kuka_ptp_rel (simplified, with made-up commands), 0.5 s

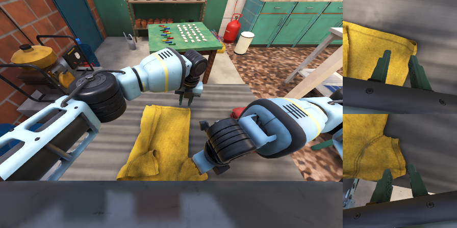R joints 108 35 -94 142 77 -90 80, 286 -117 75, -1 0 -100, 46 -89 0, 29. L joints 111 -9 -89 50 82 -90 52, 571 -67 76, 0 6 -100, -12 -99 -6, 32. Torso joints 390. Base. Head 0 54. Camera 193 0 504, 59 0 -81, 0 -100 0

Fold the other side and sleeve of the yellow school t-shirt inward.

R: PTP_REL {A1 -3.41, A2 -3.01, A3 -4.45, A4 -1.80, A5 -6.48, A6 1.12, A7 1.65}
L: PTP_REL {A1 -3.04, A2 -6.05, A3 -1.05, A4 -10.79, A5 -1.83, A6 3.09, A7 -4.27}
